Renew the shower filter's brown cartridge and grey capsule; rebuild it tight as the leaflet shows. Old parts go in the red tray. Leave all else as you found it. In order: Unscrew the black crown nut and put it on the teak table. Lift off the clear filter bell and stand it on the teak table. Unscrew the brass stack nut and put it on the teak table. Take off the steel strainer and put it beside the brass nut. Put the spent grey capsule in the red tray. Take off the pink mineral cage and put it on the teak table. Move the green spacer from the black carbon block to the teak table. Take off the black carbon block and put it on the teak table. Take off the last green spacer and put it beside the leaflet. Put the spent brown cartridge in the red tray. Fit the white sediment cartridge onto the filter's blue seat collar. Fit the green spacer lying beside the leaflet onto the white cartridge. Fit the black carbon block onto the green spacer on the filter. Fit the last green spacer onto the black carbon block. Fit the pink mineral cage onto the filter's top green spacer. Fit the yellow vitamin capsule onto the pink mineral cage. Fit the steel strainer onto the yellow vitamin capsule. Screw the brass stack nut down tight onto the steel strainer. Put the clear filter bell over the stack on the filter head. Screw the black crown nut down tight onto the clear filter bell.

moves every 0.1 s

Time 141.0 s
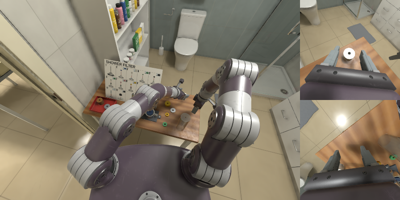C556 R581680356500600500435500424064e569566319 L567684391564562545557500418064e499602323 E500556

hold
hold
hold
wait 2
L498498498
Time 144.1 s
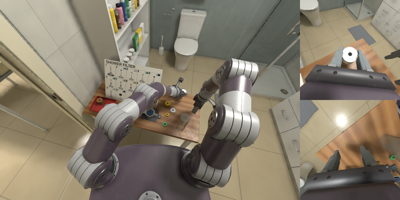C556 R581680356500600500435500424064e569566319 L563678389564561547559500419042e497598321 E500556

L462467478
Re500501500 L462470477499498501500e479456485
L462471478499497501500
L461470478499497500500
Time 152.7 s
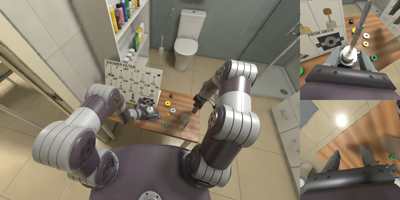C556 R582681357500600500435500424064e569567319 L502681353557562554568500427058e465579306 E500556

L473476483500499500494
L461482491500494500500
L452494502500488500500
L447504512500485500500
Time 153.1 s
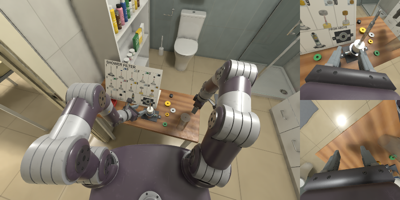C556 R582681357500600500435500424064e569567320 L485675352551561560576500436052e456572302 E500556

L445509517500484500500
L446512519500482500500
L449514520500482501500
L460519521500486501500
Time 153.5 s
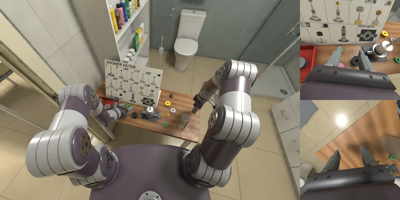C556 R582681357500600500435500424064e569567320 L463681360536561571589500455052e446577304 E500556

L472522522500490501500
L486519518
L496514512
L500507505
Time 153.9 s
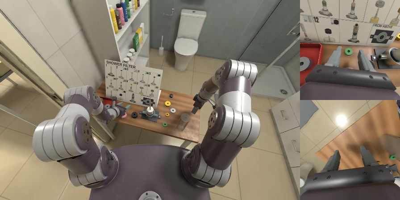C556 R582681357500600500435500424064e569567319 L458689367531561573592500461052e444585309 E500556

L500501501500499500500
hold
L499499499
L500500500
L501504503
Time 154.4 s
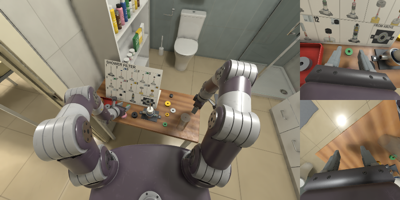C556 R582681357500600500435500424064e569567320 L458689367531561573592500461052e444585309 E500556

L503509507
L506516513
L507522516
L505521511
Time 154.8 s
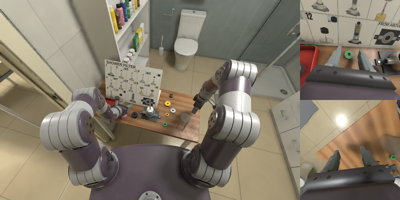C556 R582681357500600500435500424064e569567320 L461696372531562573592500461052e446593314 E500556

L502514505
L500507500
hold
L500499499
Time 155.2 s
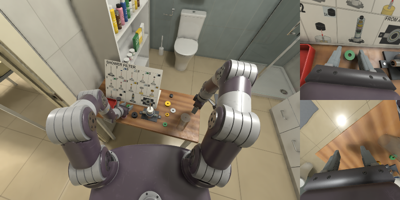C556 R582681357500600500435500424064e569567319 L461700374531562573592500461052e446597315 E500556

hold
hold
hold
L500499499500500500460
L500499499500500500460
